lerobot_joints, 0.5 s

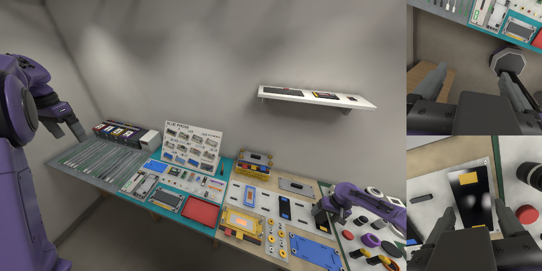R joints 91 44 33 50 -29 -60 17, 556 -510 29, 0 0 -100, -21 -98 0, 73. L joints 154 6 -53 78 48 -98 -24, 416 568 468, 0 0 -100, 0 -100 0, 94. Torso joints 788. Base. Camera 135 18 765, 78 17 -60, 21 -98 0
{"right_j1.pos": 91.2, "right_j2.pos": 44.0, "right_j3.pos": 32.8, "right_j4.pos": 49.5, "right_j5.pos": -28.8, "right_j6.pos": -60.1, "right_j7.pos": 16.8, "right_grip.pos": 77, "left_j1.pos": 153.6, "left_j2.pos": 6.3, "left_j3.pos": -53.5, "left_j4.pos": 77.7, "left_j5.pos": 47.6, "left_j6.pos": -98.0, "left_j7.pos": -24.4, "left_grip.pos": 100, "t1.pos": 788.5, "forward.pos": 0.0, "left.pos": 0.0, "turn_left.pos": 0.0}

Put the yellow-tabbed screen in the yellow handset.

{"right_j1.pos": 88.6, "right_j2.pos": 42.9, "right_j3.pos": 33.7, "right_j4.pos": 47.0, "right_j5.pos": -27.7, "right_j6.pos": -59.7, "right_j7.pos": 15.6, "right_grip.pos": 77, "left_j1.pos": 153.6, "left_j2.pos": 6.3, "left_j3.pos": -53.5, "left_j4.pos": 77.7, "left_j5.pos": 47.6, "left_j6.pos": -98.0, "left_j7.pos": -24.4, "left_grip.pos": 100, "t1.pos": 788.5, "forward.pos": -0.1, "left.pos": 0.0, "turn_left.pos": 0.0}
